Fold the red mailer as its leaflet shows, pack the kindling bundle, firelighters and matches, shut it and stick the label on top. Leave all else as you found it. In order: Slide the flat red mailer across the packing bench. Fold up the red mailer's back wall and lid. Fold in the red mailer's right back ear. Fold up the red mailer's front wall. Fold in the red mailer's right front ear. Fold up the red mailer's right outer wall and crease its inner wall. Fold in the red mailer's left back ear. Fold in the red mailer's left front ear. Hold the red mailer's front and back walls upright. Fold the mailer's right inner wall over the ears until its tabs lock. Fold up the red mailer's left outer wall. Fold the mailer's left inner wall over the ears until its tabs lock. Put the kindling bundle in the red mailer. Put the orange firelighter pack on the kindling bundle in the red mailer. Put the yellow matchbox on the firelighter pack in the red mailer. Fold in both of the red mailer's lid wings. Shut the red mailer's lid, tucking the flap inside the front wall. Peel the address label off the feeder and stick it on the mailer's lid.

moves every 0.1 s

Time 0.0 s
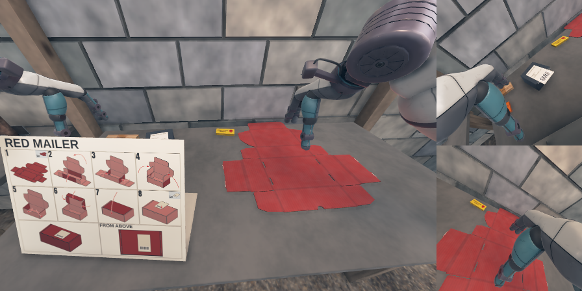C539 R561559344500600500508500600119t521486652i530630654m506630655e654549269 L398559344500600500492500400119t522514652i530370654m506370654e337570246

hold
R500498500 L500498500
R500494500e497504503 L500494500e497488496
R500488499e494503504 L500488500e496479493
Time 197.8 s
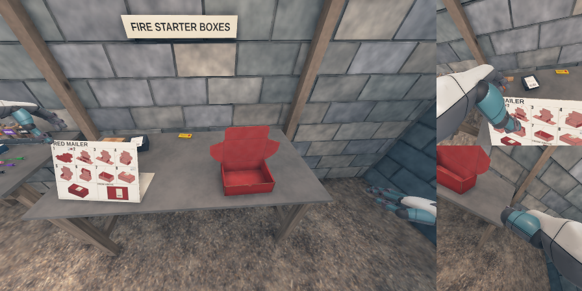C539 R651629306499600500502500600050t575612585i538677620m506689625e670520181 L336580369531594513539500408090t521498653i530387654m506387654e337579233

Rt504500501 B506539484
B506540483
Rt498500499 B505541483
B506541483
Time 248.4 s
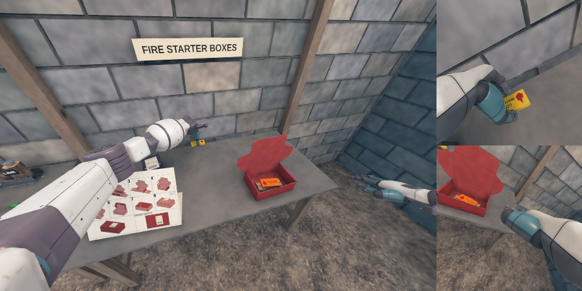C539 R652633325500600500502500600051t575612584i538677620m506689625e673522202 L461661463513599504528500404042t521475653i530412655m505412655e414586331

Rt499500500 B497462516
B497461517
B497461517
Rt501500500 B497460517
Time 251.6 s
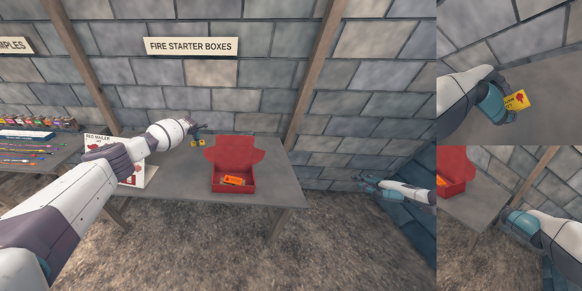C539 R652634325500600500502500600051t575612584i538677620m506689625e671522201 L461661463513599504528500404042t520475653i530413655m506412654e412586332

B499486506
Rt499500500 B499487506
B499489505
B499492503
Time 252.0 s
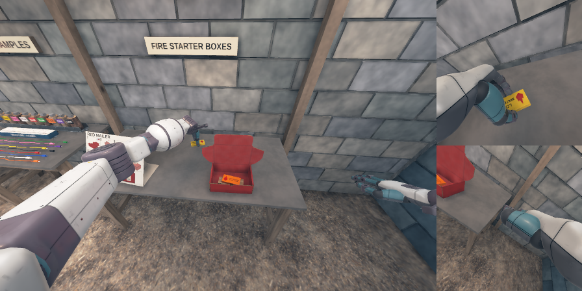C539 R652634325500600500502500600051t575612584i538677620m506689625e671522201 L461661463513599504528500404042t521476653i530413655m506412654e413586332

Rt501500500 B500494502
Rt502500501 B500496502
Rt503500501
hold
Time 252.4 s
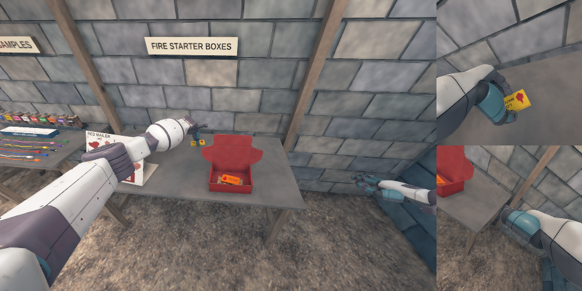C539 R652634325500600500502500600051t576612585i538677620m506689625e671522202 L461661463513599504528500404042t521476653i530413655m506412654e413586332

Rt498500500
Rt497500499
hold
Rt501500500
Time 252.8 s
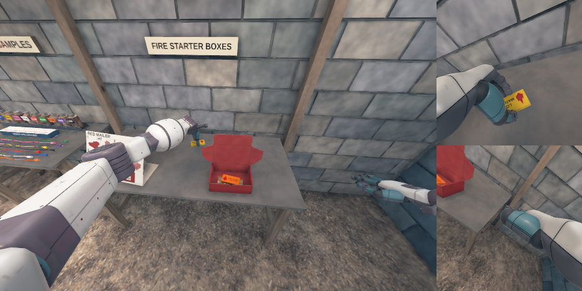C539 R652633325500600500502500600051t574612584i538677620m506689625e671522201 L461661463513599504528500404042t521476653i530413655m506412654e413586332

hold
Rt504500501
hold
Rt498500500
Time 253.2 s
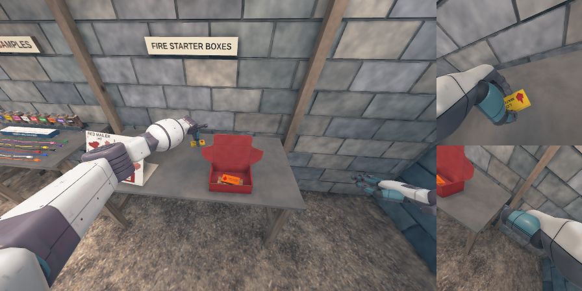C539 R652633325500600500502500600051t578612585i538677620m506689625e671522201 L461661463513599504528500404042t521476653i530413655m506412654e413586332

hold
Rt499500500i500499501
Rt512490509i498492509m500496505
Rt524463532i496477521m500480517
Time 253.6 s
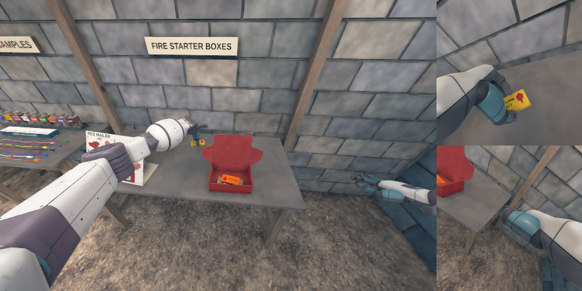C539 R652633325500600500502500600050t576612585i537677620m506689625e671522201 L461661463513599504528500404042t521476653i530413655m506412654e413586332

Rt510430554i494467526m500466522
Rt467405559i495468522m500456520
Rt427414540m499465513
Rt439446517i498484508m500476507
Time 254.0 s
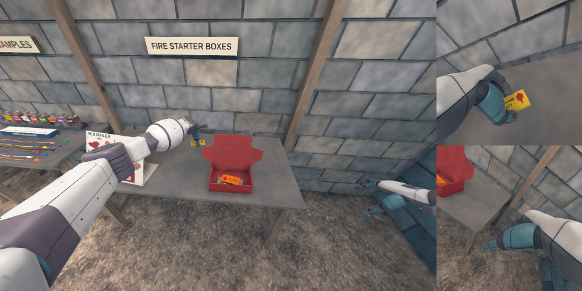C539 R652634325500600500502500600104t563517653i531640649m506643651e671522201 L461661463513599504528500404042t521476653i530413655m506412654e413586332

Rt459469499m500487503
Rt487485496
R496498504501497500500t492498499i500492502m500495500 L497498495500501500500
R483493515502488499500t497506500i500490501m500493500 L487492481500505500500
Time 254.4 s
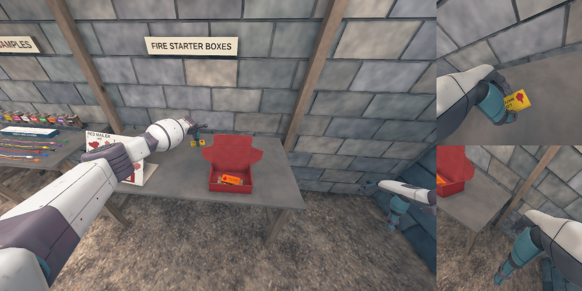C539 R652633325500600501500499600119t523488652i530629654m506630654e671522202 L461660462513599504527500404042t521476653i530413655m506412654e411586331

R469488526504479498500t498511501i500488501m500491500 L477485466500508500500
R460484533505473498500t500511500i500489500m500490500 L469481456500510499500
R458483535506471497500t500508500i500490500m500489500 L469480450499512499500e432488466
R459484536506471497500i500490500m500489500 L475480445499513499500e437485464
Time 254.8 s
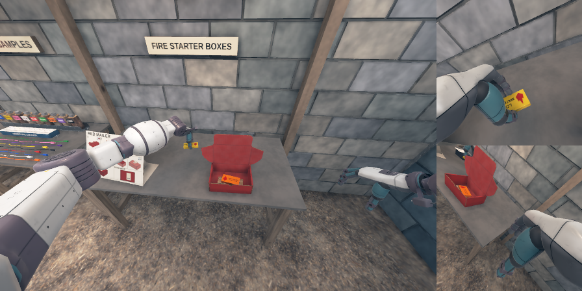C539 R637627338502600507464494593093t522502655i530613654m506618654e674533208 L450653445513599503514501401042t521476653i530413655m506413654e386583319

R461485536506471498500t500501498i500489500m500489500 L487483441499513499500e446487464
R461485536506470498500t500505499i500489500m500489500 L502489439499512499500e457492467
R460485536506470498500t500508500i500489500m500489500 L516495440498510500500e469496474
R459484537506470498500t500510500i500494500m500489500 L528500444498509500500e481500482
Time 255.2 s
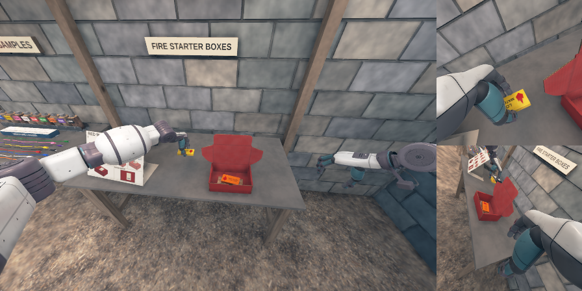C539 R619621354500599517428488568075t521507653i530600654m506604654e674558223 L450648420513599501497502400042t521476653i530413655m506413654e367580306

R460484537506471497500t500511500i500495500m500489500 L536504448498508499500e490503489
R460484537506471497500t500511500i500496500m500495500e481548560 L542507453498507499500e498506496
R460485537505471497500t500500501i500499500m499500500e476539565 L546508458499506500500e506509502
R460484537505471497500t500507499i500493499m500497499e472531568 L550507465499505500500e513512507
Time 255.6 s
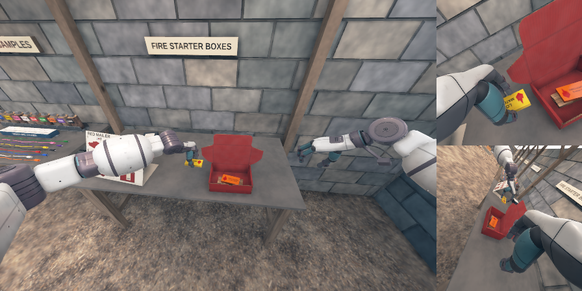C539 R604614367495597523407487535057t521518653i530595655m506595654e665579247 L464650401514599499488501401042t521476653i530413655m506413654e365582302

R460484537506471497500t500501500i500498500m500498500e468523569 L551507472499505499500e519513512
R460485537506471497500t500505499e465515569 L552509480499505499500e525515517
R460484537505471497500t500504500i500499500m500499500e461507569 L553508489499504500500e531515520
R460483537505471497500t501514498i500492499m500496499e458499568 L553507498499503500500e537514523
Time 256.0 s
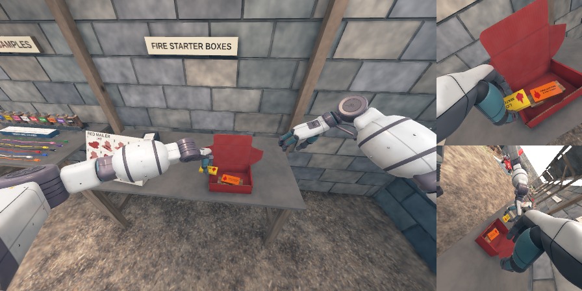C539 R584606385486595528402490486051t521521653i530592654m506593654e650587276 L489653390513599497481500402042t521476653i530413655m506413654e375589309

R460484537506471497500t500501500i500501500m500500501 L552507504e539513523
R460486537506471497500t500498501m500501501 L550508508500501500500e541513522
R462485536506473497500 L549506509501502500500e541511520
R467486531505477497500 L543504509e537508517
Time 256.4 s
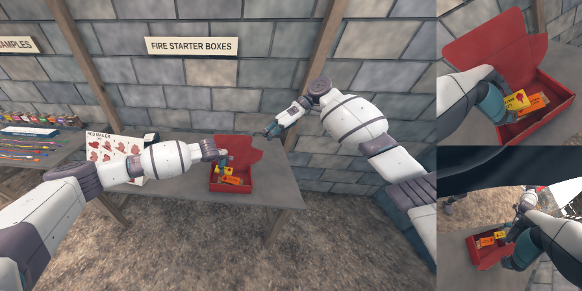C539 R566599400477593528417496445049t521523653i530592654m506593655e629582303 L511656394513599496478499402042t521476653i530413655m506413654e393594319

R474490523504482497500 L534504507e530506512
R487495512502491498500 L518502503
R497497503501498499500 L506500501
L500500499500501499500
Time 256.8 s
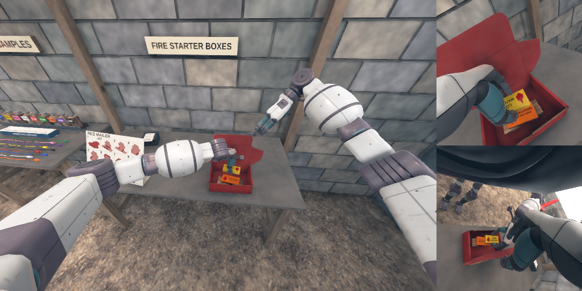C539 R559597406474593527427500432050t521522654i530593654m506593655e619577312 L520658396513599497478500403042t521476653i530413655m506413654e401595323

hold
hold
R500501501
Lt501487498i501507499m499504500
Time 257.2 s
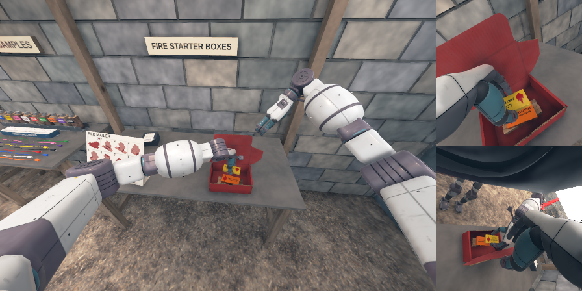C539 R559597406475593528427500432050t521522654i530593654m506593655e619577313 L520658396514599496477500403042t521476653i530413655m506413654e401596323

R500501501 L499500501
R500501501
hold
hold
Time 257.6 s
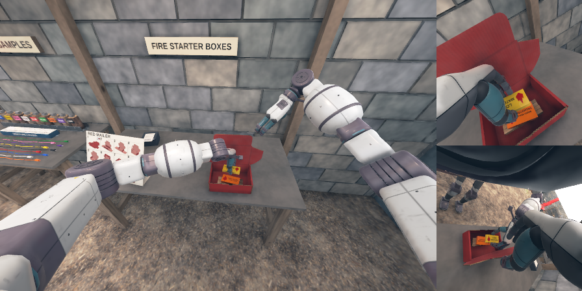C539 R559597407475593528427500432050t521522654i530593654m506593655e619577313 L520658396514599496477500403043t521476653i531413655m505412655e401595323

hold
R501508500499500500500e497513502 L500508498e502519496
R501520500498500500500e493534506 L500520496499500501500e505548489
R499534500e493552508 L500534495498499501500e507571485
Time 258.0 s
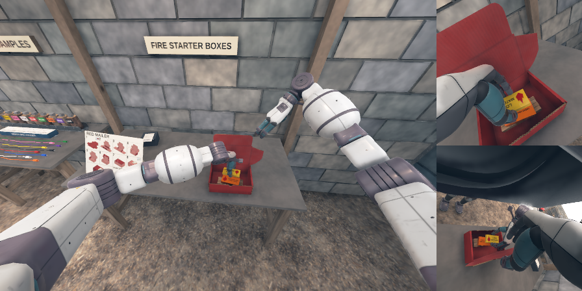C539 R559601403475593525427499432050t521522654i530593654m506593655e617580311 L519662391513599495477498403043t521476653i531413655m505412655e401602317

R499533502499500500500e494555508 L500533499499499500500e509575484
R500524502e495547508 L500524502e511567485
R500517500e497540507 L500518501e511557488
R500514498501500500500e498536507 L500515500e511552490
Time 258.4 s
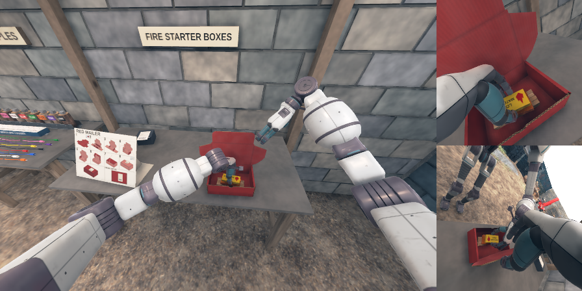C539 R558601393474593526427499432050t521522654i530593654m506593655e614590303 L519661381514599494477498403043t521476653i531413655m505412655e405619301

R500513499e497534507 L500513501e513550490
R500511500501500500500e497531508 L500511503502500500500e516549490
R500503501e496525510 L501505504e518545491
R500497501501500500500e496513507 L500502503501500501500e516530492
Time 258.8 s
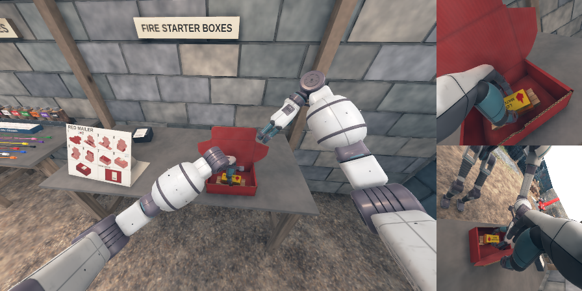C539 R558594387474593527427499432050t521523654i530593654m506593655e613593301 L518653377514599497477500403042t521477653i531414655m505414654e410629291

Le510512494
R500498501
L500503499
hold
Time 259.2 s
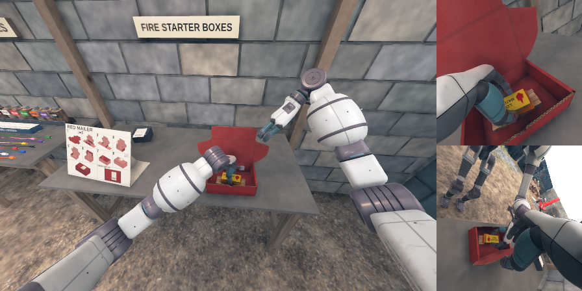C539 R558593387474593528427500432050t521523654i530593654m506593655e612594301 L518653377513599497477500403042t521476653i531413655m505413655e413632290

Lt501492499i499504499m500502499
Lt500499500i500501500m500501500
Lt500501500i500499500m500499500
Lt500501500
Lt500501500i500499500m500499500
Lt500501500i500499500m500499500
Lt500504500i500496500m500496500
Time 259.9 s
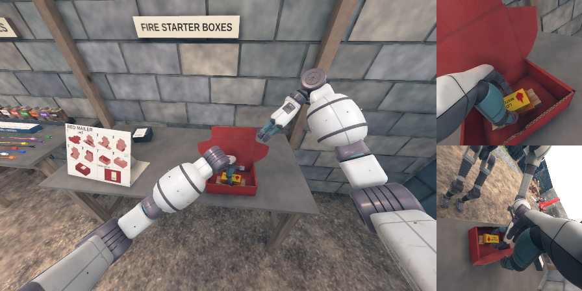C539 R558593387474593528427500432050t521523654i530593654m506593655e612594301 L518653377513599497477500403047t521479653i531411655m505410655e413632290

Lt500507500i500490500m500491500
Lt500509500i499489500m501489500
Li499491500m501490500
Lt500503500
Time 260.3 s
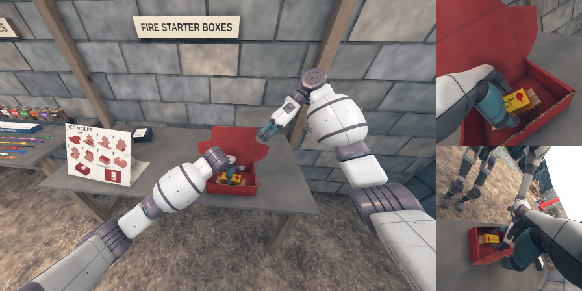C539 R558593387474593528427500432050t521523654i530593654m506593655e612594301 L518654377513599497477500403068t521487653i530399655m506399655e413632290

Lt501500500
Lt500499500
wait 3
L500496500
R500500500 L500487500
